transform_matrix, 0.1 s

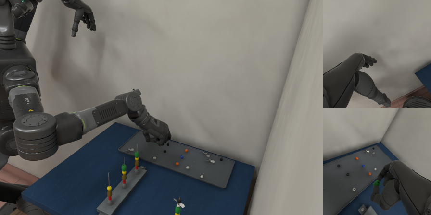R 428 -488 118, 10 15 -98, 83 -56 0, 3, tips 18 33 106, 18 58 108, 7 45 65, -10 42 58, -22 41 53. L 298 -96 469, 1 10 -99, -85 -52 -6, 96, tips 15 12 123, 21 -106 124, 4 -106 125, -13 -107 122, -28 -104 102. Base. Camera -31 -1172 693, 50 74 -45, 84 -54 6
right matrix: 0.546 0.832 0.104 0.428 0.818 -0.555 0.148 -0.488 0.180 0.005 -0.984 0.118; gripper: 0.003; thumb: 0.018 0.033 0.106; index: 0.018 0.058 0.108; middle: 0.007 0.045 0.065; ring: -0.010 0.042 0.058; little: -0.022 0.041 0.053
left matrix: 0.525 -0.851 0.008 0.298 -0.847 -0.522 0.104 -0.096 -0.084 -0.061 -0.995 0.469; gripper: 0.096; thumb: 0.015 0.012 0.123; index: 0.021 -0.106 0.124; middle: 0.004 -0.106 0.125; ring: -0.013 -0.107 0.122; little: -0.028 -0.104 0.102
base: 0.000 0.000 0.000

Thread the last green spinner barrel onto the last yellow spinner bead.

right matrix: 0.610 0.785 0.103 0.386 0.773 -0.619 0.141 -0.504 0.175 -0.006 -0.985 0.156; gripper: 0.000; thumb: 0.018 0.036 0.105; index: 0.019 0.055 0.107; ring: -0.010 0.041 0.058; little: -0.021 0.041 0.053
left matrix: 0.525 -0.851 0.007 0.298 -0.847 -0.522 0.103 -0.096 -0.084 -0.061 -0.995 0.469
